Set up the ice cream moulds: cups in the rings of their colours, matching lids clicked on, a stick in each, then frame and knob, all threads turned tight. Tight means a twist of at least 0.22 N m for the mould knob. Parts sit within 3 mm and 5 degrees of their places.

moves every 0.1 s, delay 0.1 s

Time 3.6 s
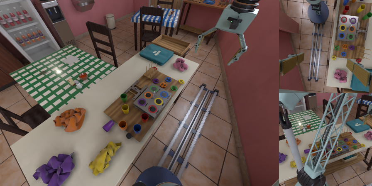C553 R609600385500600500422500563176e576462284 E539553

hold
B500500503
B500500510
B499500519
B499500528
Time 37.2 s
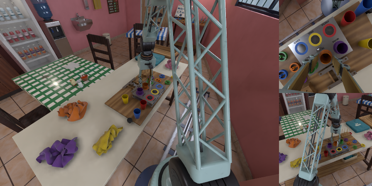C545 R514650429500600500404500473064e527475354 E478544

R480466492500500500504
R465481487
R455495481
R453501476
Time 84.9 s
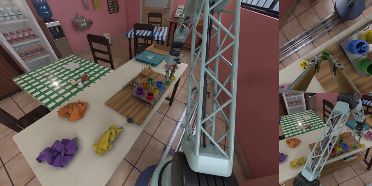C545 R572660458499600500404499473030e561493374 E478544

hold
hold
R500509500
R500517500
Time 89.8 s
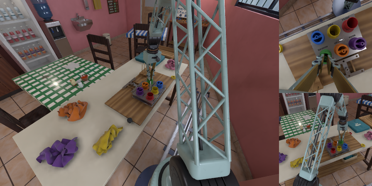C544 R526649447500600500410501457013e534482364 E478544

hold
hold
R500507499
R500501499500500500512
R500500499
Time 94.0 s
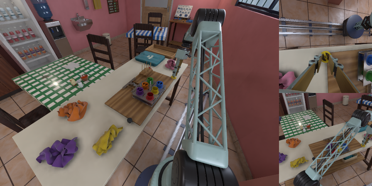C545 R595667483482595476432470433030e583536400 E478544

R499504499
hold
hold
R500502500500500500490
R500502500500500500490
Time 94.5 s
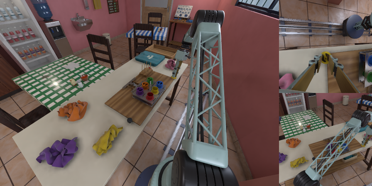C544 R595668483481595476432470433030e583537400 E478544

R500501500500500500490
R499501499500500500479
hold
hold
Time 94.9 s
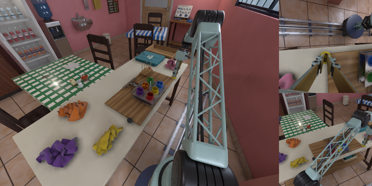C544 R595668483481595476432470433014e583537400 E478544

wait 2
R500497500
R501490501
R497479497
R489470489
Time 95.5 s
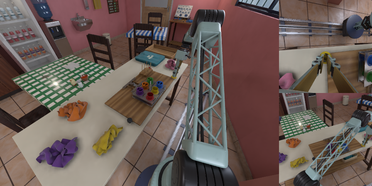C545 R595665483481595476432470433013e582533399 E478544

R480467480500499499500
R473470472500498498500
R468476468501497496500
R466480465501496494500
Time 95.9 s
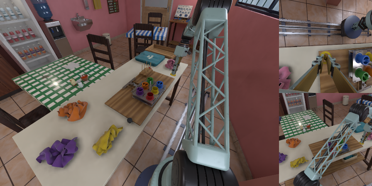C544 R587653475483596478433472431013e577518391 E478544

R466483464501495493500
R466485464501495493500
R465486463501496494500
R464487464501497494500
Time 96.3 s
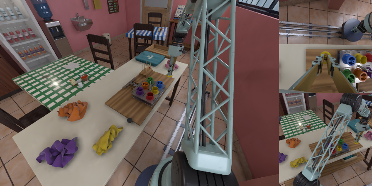C545 R570645457495598482435483425013e559493374 E478544

R464488464500497495500
R464489463500496495500
R465489463501496494500
R464490463501495493500
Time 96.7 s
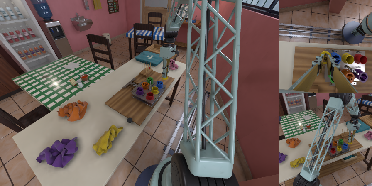C545 R556641443504599485438491422013e549482364 E478544

R464493463501495493500
R464496463500496495500
R468501467500498497500
R473509472
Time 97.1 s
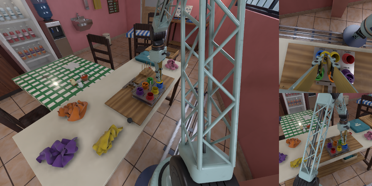C544 R540638426515598490443501418013e536472351 E478544

R481514481
R491513491
R498509498
hold
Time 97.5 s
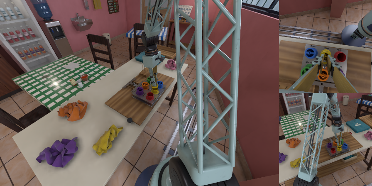C544 R531643417517598490443501418013e530471349 E478544

R500501501
hold
hold
hold
R501505500
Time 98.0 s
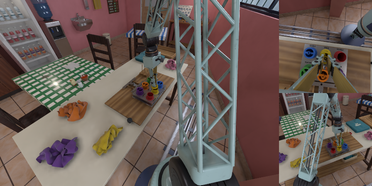C544 R531643417516598489443500418013e530471350 E478544

R502509500
R502509500
R502506499
R504503497501500501500
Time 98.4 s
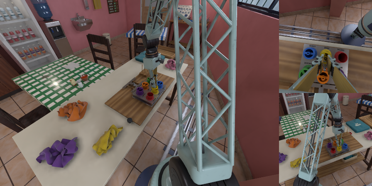C544 R532647417516598489443500418013e530473352 E478544

R506501496502500502500
R505501496504500506500
R504502497506500509500
R503502498506500510500
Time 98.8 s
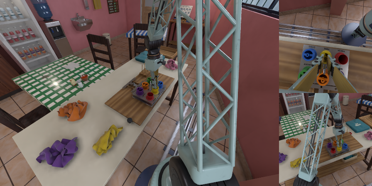C545 R534648416510599493443500418013e535470349 E478544

R502502499506500509500
R501504500
R500506500501500502500
R499509500
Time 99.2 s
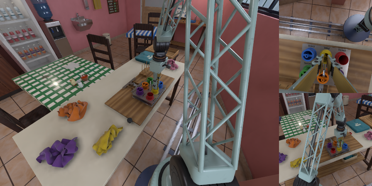C544 R535649416500600500443500418013e539469347 E478544

R499514500
R499514500
R500513500
hold
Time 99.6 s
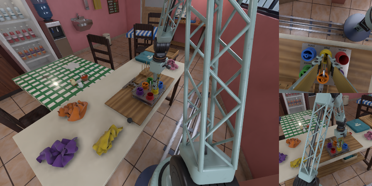C544 R535650416500600500444500417013e539469347 E478544

hold
R500507499
R500501500500500500513
R500500500
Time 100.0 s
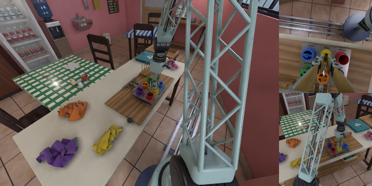C544 R535649416500600500443500418013e539469347 E478544

hold
hold
R500500499
R500495499
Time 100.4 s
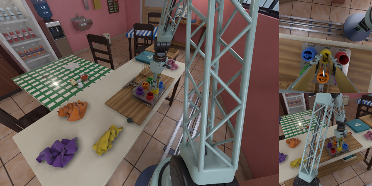C544 R535649416500600501443500418026e539469346 E478544

R500487500
R499474500
R499464500
R500463500
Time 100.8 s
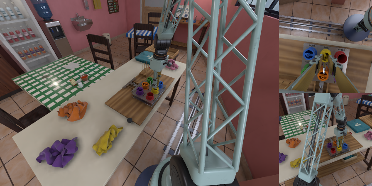C545 R535641415500600501443501418026e540464338 E478544

R500468500
R500478500
R500487500
R500495501
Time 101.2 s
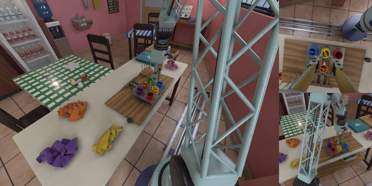C544 R535628415500600501443501418026e540460331 E478544

hold
hold
hold
hold
B501499502
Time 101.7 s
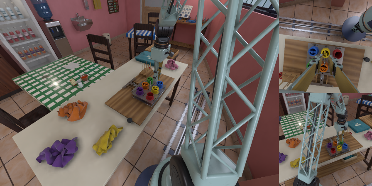C544 R535627415500600500443500418026e540460331 E478544

B503496505
B505493510
B507490514
B508486518
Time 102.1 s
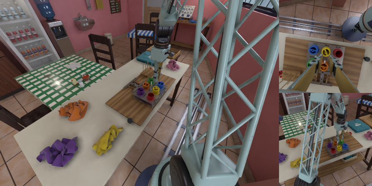C544 R535627415500600500443500418026e540460331 E478544

B510483522
B512481525
B513477529
B515473533
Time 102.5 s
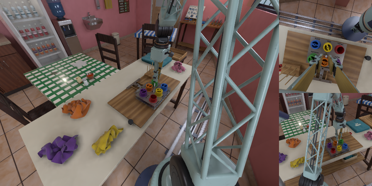C545 R535627415500600500443500418026e540460330 E478544

B516470536
B516466539
B517462542
B518458546
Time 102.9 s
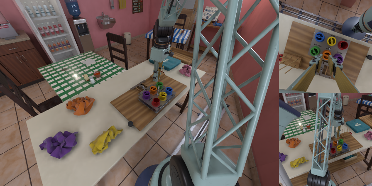C544 R535627415500600501443501418026e539460330 E478544

B518455548
B517451551
B515446553
B514443554
